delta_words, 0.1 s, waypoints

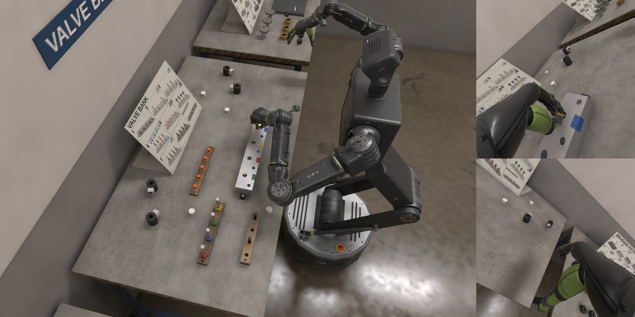R 303 993 1475, 1 100 0, -97 1 24, 96, tips 15 -12 123, 23 106 124, 6 106 125, -10 40 66, -21 39 60. L 91 1129 1053, -14 98 18, 58 22 -78, 2, tips 14 -36 124, 24 -52 125, 6 -55 125, -10 -43 56, -22 -42 51. Base. Camera 1212, 0 80 61, 100 1 0

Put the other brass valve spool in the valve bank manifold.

R away 1 tipaway 0t500500500i499500500m499500500r500500500l500500500 L left 3 down 4 away 6 tipnear 5 tipright 4 close 2t500492497i498503498m501504498r500500500l501500501 B500500500
